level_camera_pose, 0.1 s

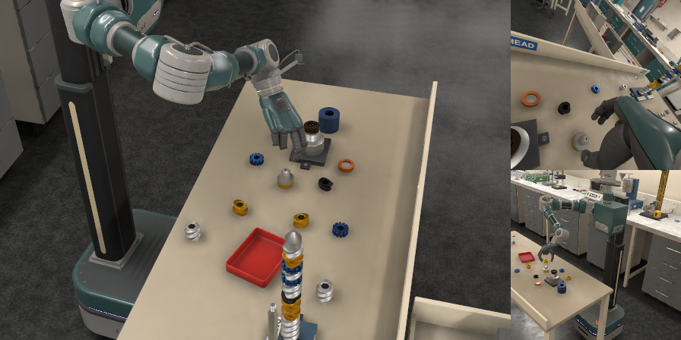R 69 1032 1296, 2 100 1, 50 0 -87, 53, tips 15 13 124, 24 81 126, 6 81 125, -10 41 64, -22 40 58. Base. Camera 1919, -1 65 76, 100 1 0
R517758574502600501550500413053t500500500i500500500m500500500r500500500l500500500 B500500500

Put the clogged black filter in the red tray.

R523754584501600500549500413052i500501500m500501500r500500501l500500501
